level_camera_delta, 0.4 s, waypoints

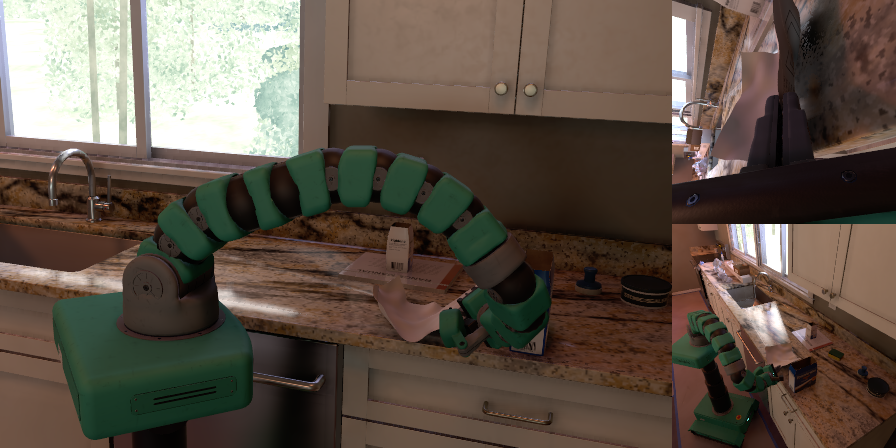R 273 545 1379, -25 28 92, 57 81 -9, 2. Camera 619, 1 26 97, 100 -3 0

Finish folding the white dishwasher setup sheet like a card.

R516506511503492504498
